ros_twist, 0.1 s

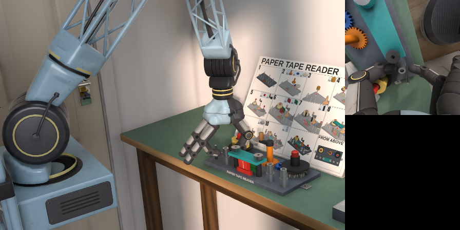R 601 102 42, -2 -1 -100, -96 27 2, 27, tips 0 -27 158, 30 123 158, 0 24 160, -30 123 158. Base. Camera -125 -1006 621, 43 85 -32, 87 -48 -9

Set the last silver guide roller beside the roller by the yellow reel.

twist: {linear: {x: 0.028, y: 0.030, z: 0.148}, angular: {x: 0.00, y: 0.00, z: 0.00}}
gripper: {position: 0.028}
thumb: {thumb_x: 0.000, thumb_y: 0.000, thumb_z: 0.000}
index: {index_x: 0.000, index_y: 0.000, index_z: 0.000}
middle: {middle_x: 0.000, middle_y: 0.000, middle_z: 0.000}
ring: {ring_x: 0.000, ring_y: 0.000, ring_z: 0.000}
cmd_vel: {linear: {x: 0.000, y: 0.000}, angular: {z: 0.00}}
